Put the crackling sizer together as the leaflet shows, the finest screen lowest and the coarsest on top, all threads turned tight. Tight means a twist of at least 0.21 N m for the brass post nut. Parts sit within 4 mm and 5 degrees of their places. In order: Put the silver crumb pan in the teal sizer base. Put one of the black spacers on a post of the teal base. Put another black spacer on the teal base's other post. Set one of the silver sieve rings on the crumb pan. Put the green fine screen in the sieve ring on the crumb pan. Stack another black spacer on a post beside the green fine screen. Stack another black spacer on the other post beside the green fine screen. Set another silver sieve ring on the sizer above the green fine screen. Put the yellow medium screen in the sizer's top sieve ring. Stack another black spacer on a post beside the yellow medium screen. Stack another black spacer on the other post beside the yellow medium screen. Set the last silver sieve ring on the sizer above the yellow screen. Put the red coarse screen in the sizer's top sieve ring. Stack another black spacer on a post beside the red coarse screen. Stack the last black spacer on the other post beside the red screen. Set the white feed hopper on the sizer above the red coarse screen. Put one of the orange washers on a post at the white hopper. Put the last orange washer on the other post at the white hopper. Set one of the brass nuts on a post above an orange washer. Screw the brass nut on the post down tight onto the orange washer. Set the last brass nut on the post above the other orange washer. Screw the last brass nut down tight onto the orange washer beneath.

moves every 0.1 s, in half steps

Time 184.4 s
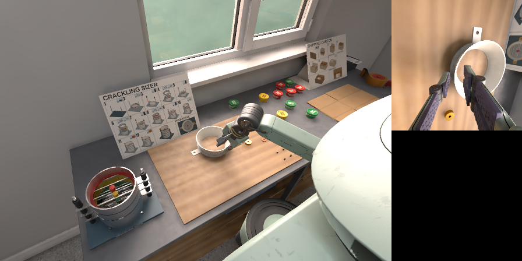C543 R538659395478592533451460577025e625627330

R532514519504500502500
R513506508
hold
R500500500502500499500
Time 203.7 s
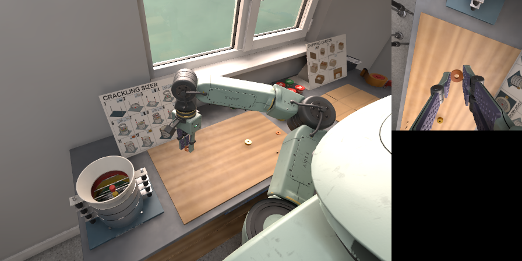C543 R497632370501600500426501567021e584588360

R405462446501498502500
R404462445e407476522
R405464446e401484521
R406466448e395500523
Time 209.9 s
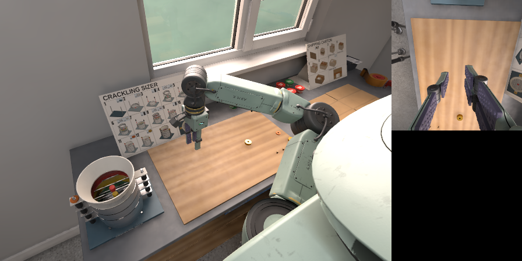C543 R508632377500600500450500587029e591594358

R599530556499510498500e573502448
R596530555500510497500e565500449
R597528557502510499500e558516457
R599530556502510499500e552530463
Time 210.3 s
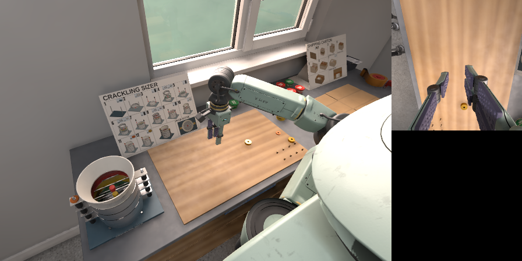C543 R528639389500600500456500590030e605596349

R602532556500510500500e547526462
R598530554500508500500e538498457
R599530556502508499500e533492458
R599528556502510499500
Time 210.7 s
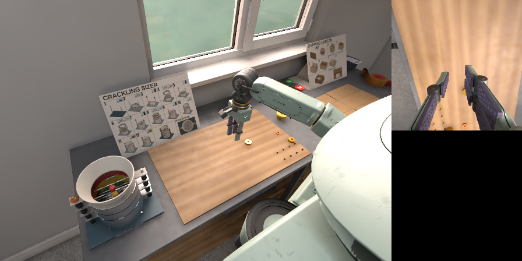C543 R549645400500600500462500593030e614599340

R596528555502510499500
R597530557502510499500
R596530555502510499500
R599530556502510499500
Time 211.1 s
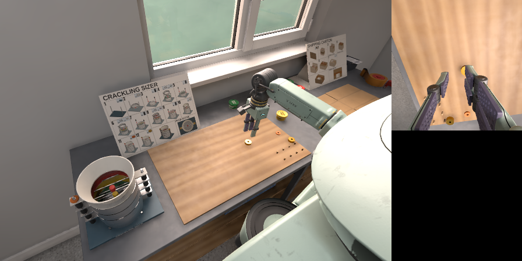C543 R570651412500600500469500595030e618603337

R599532556500508500500
R597530557502508499500
R597530557502510499500
R597530557502510499500
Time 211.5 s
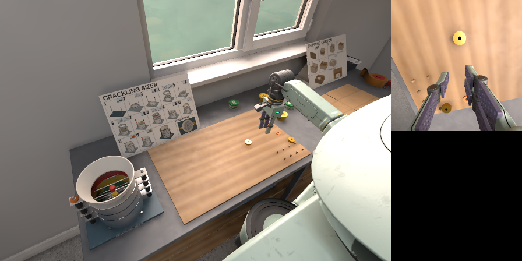C543 R591658423499600499476501597030e618608338

R597530557502510499500
R595530557502508499500
R587526553502508499500
R568520541502506499500
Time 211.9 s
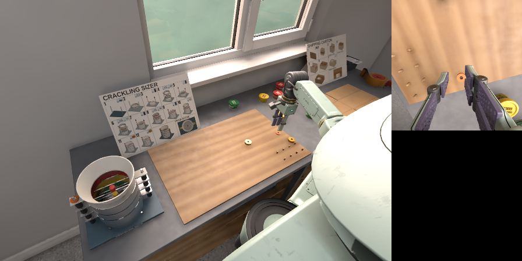C543 R608663433499600499481501598030e614612344

R546514528503504498500
R519506516503502498500
hold
R497500502
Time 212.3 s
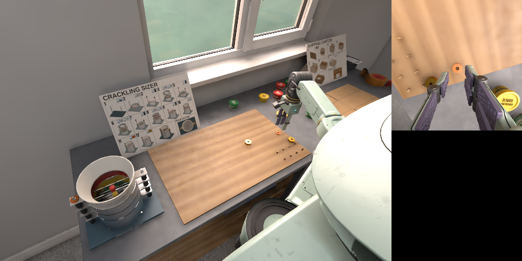C543 R615665437500600500483500599030e612613347

R498500501
R500504500500500500504
R498524501
R498546501
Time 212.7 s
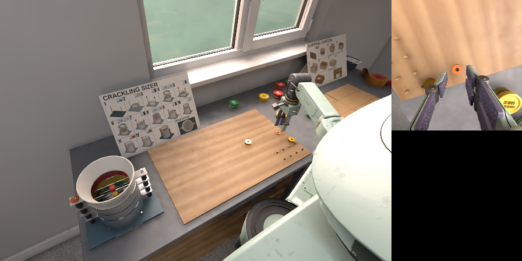C543 R615668437500600500483500599033e612614347

R498556501
R501552502
R500530500
R500510500
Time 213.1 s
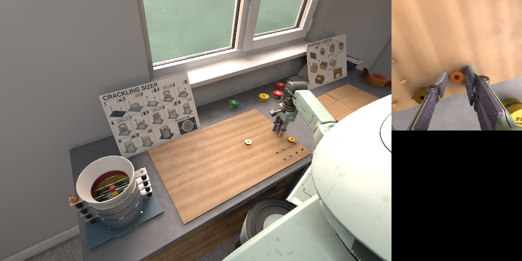C543 R615677437500600500483500599034e613618347

hold
hold
R500500500500500500481
hold
hold
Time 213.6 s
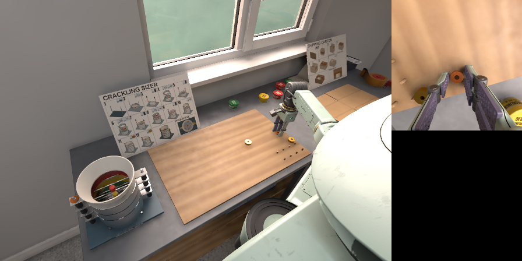C543 R615677437500600500483500599026e613619347

hold
hold
hold
hold
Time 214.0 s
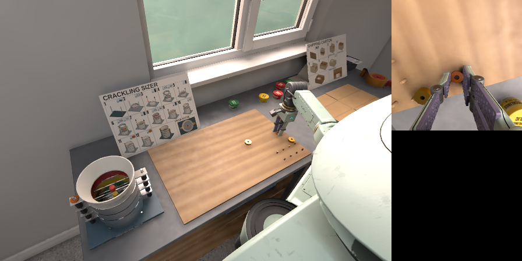C543 R615677437500600500483500599022e613618347

R500500500500500500490
hold
hold
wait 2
R500492500
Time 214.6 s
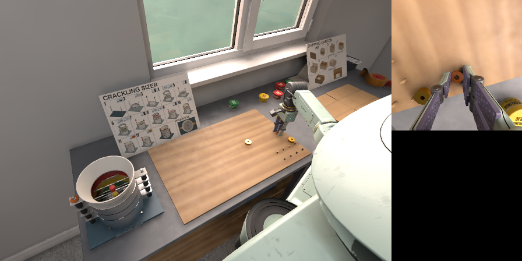C543 R615677437500600500483500599021e613618347

R500476500
R491468494
R476470485
R454474475
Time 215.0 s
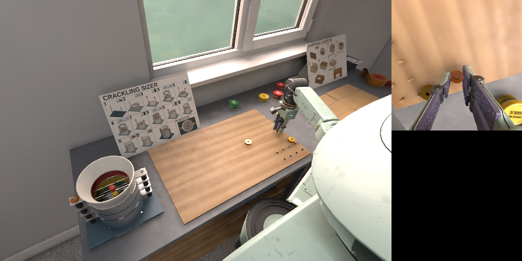C543 R612672436500600500483500599021e614616345

R431474461
R414472452
R408470447
R405470446498502501500
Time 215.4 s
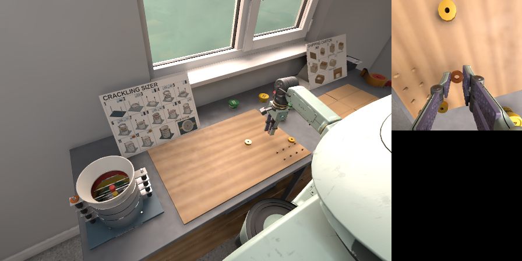C543 R596666427501600501483499599021e618612339

R408472447
R404470445
R408470447
R405470446
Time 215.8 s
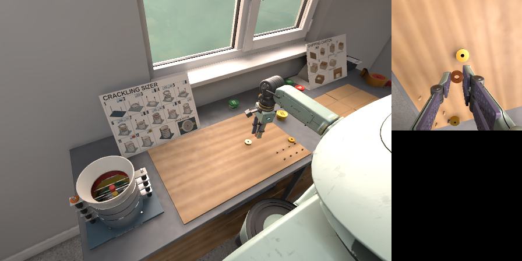C543 R576660415501600501484499599021e620607336

R406470448
R406470448
R406470448
R405470446
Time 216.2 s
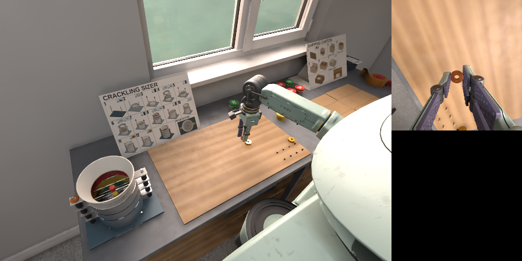C543 R557653404501600501484499599021e617602337

R403470447e475484526
R403470447e468482531
R406472448e467478530
R406470448e460470530
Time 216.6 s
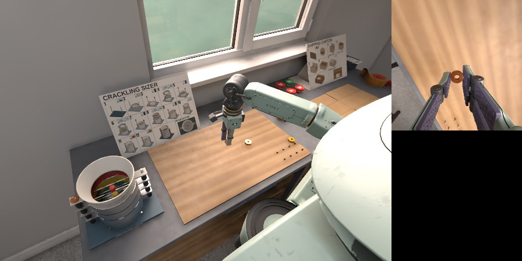C543 R540648394501600501484499599021e611598343

R405468446
R405470446
R405470446498500501500
R407472449
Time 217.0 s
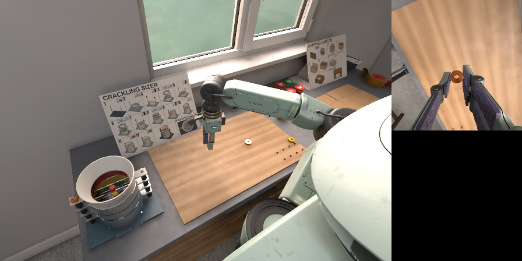C543 R517641382501600500484500599021e601591349

R405470446e434482542
R408470447e430496547
R408470447e424490542
R405470449e418478534
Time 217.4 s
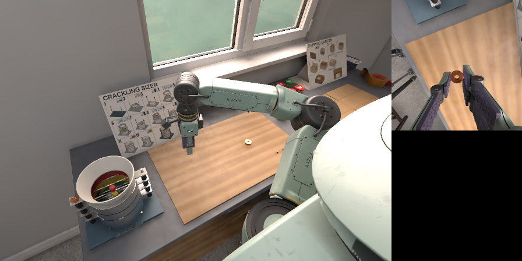C543 R498634370500600500484500599021e586587358

R406470448e410494537
R406472448e408496534
R405472446e404488525
R409470448e401496521
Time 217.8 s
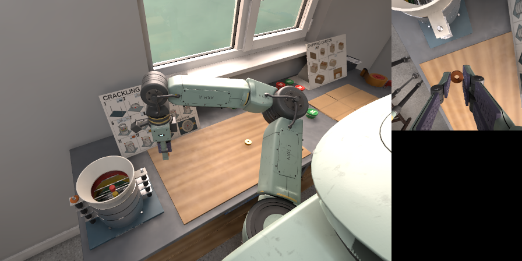C543 R478628359501600500484500599021e566584365

R413472450e405500516
R423478457e416492505
R447484469
R470490483
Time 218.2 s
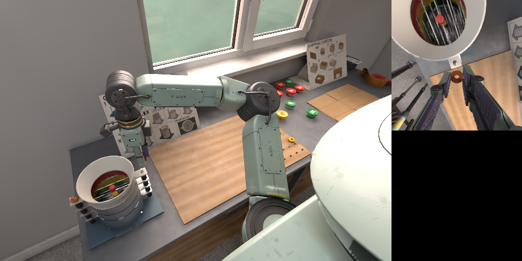C543 R462623350501600500484500599021e549583366

R487494492
hold
hold
hold
hold
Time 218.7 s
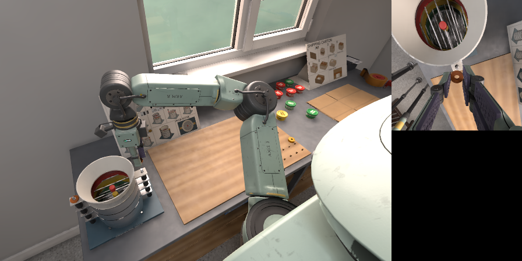C543 R461623349500600500484500599021e547582366

R501520502
R498538501
R498546501
R498542501
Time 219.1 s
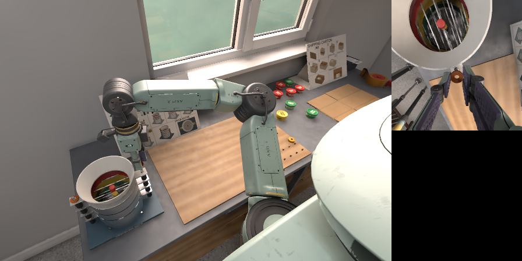C543 R460629350500600500484500599021e547585367

R500532500
R500526500
R500524500
R500524500
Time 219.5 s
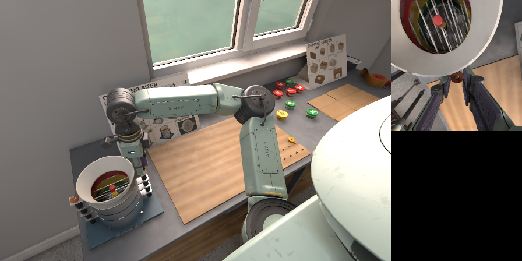C543 R460635350500600500484500599021e548587368

R500516500
hold
hold
R500502500502500499510
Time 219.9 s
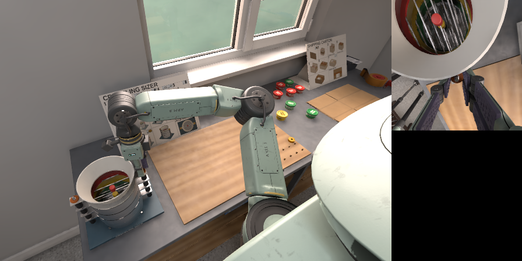C543 R460637350500600500484500599021e548588369

R500502500502500499508
R500500500
hold
hold
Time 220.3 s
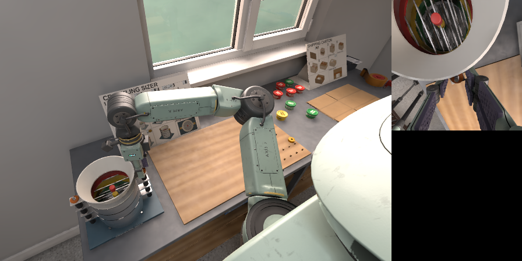C543 R460637350501600501484499599032e548588368

hold
R500490500
R500474500
R510468507499498498500
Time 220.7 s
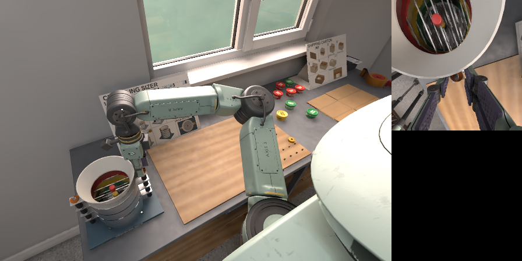C543 R461636350501600501484499599029e548587368

R530472517500496497500
R555488534499490496500
R578508547501486494500
R592524556501482492500
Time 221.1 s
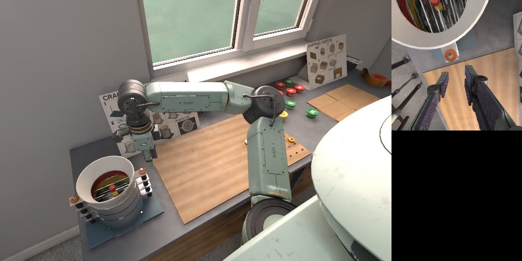C543 R471632356503600501478500598030e557588368

R596530558501482492500
R596530558501482492500
R593530558502482493500
R596532558504482492500e583502471
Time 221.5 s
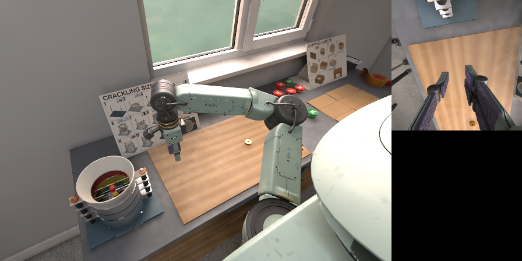C543 R491638368508600503465500594030e575595366

R595532557504482492500e581496465
R595530557504482492500e573510468
R593532558504482492500e569522469
R594532559504484492500e569498456
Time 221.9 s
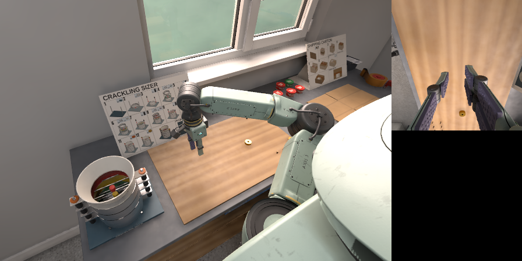C543 R511645380512599507453500588030e591597359

R593530558504484492500e564496455
R595530557505482494500e559508459
R596532558505482494500
R593532558505482494500
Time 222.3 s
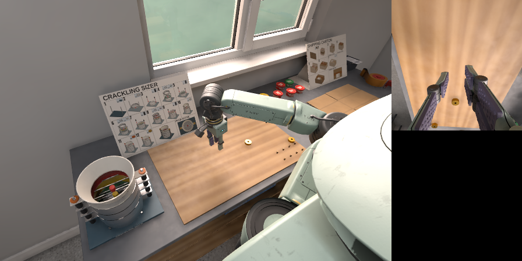C543 R531652393516598511442500582030e604598350

R593530558505482494500
R593530558505482494500
R593530558505484494500
R593532558505484494500
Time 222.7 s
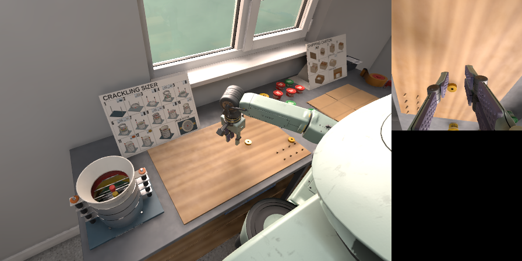C543 R551658405518597516432500574030e613604343

R588530554506484495500
R574524545506484495500
R554516535505488496500
R531510522503494498500
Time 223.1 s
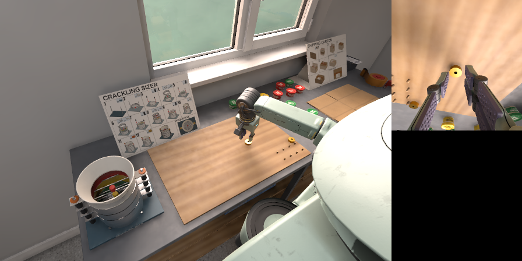C543 R567664415519596521425500566030e619607337

hold
hold
R500500500
hold
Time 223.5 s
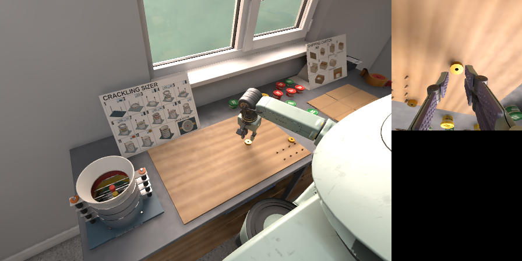C543 R568664416519596522424500565030e619608337

R501506502500500500512
R504518505
R506532508
R507542510
